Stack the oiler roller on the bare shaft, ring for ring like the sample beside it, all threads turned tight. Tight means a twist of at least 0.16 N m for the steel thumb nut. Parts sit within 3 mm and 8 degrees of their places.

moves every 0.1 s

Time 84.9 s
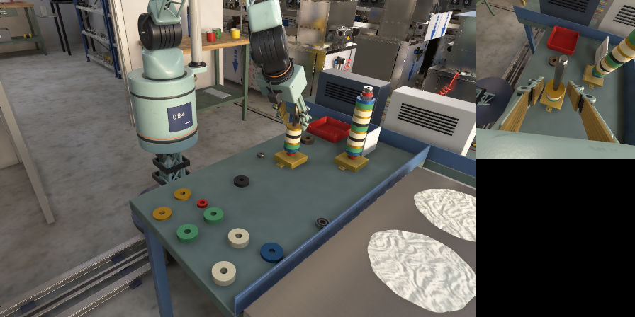C531 R548611497535582545579500439065e486436501

hold
hold
R491496488
R481492475500499500505
R471494462500498500500
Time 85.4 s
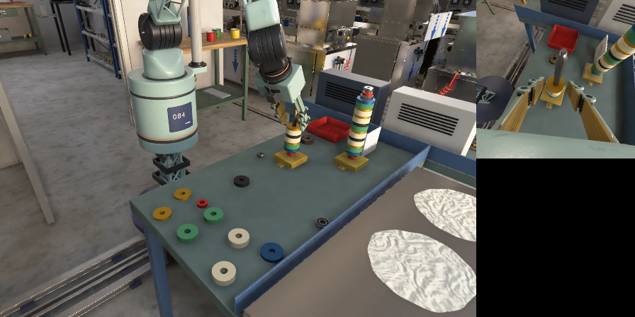C531 R544609493535582545579500439065e483435500

R467501458500497500500
R465510456501496500500
R464515456500495501500
R464519457500494501500
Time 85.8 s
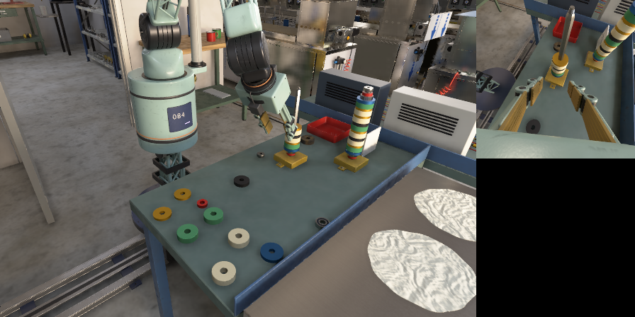C531 R530611475533582548582500443070e474441487

R465519457499493501500
R464519457499494501500
R465518457499494501500
R465518457499494501500
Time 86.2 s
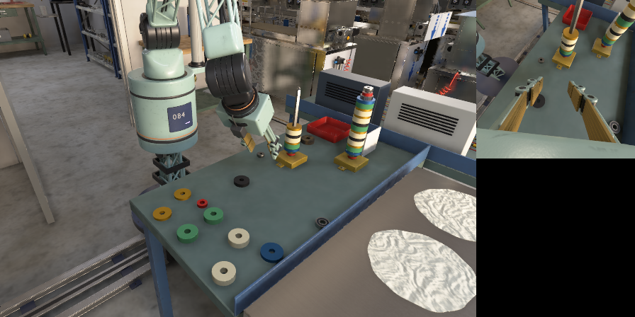C531 R516619458529581551587500451070e467451474

R465519457499494501500
R465519458499494501500
R465519457499494501500
R466519457498494501500
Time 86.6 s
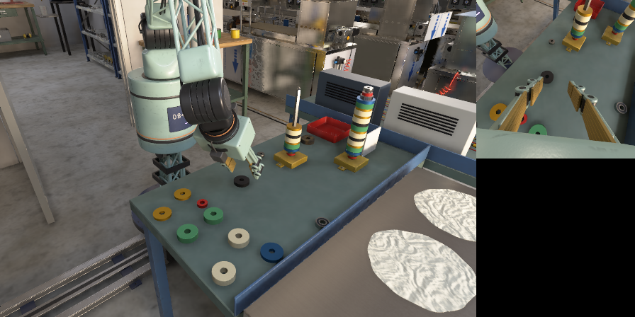C531 R501626440524581553591500458070e459462462

R466519457498494500500
R466518458499494500500
R467518460499494501500
R474514468499496501500
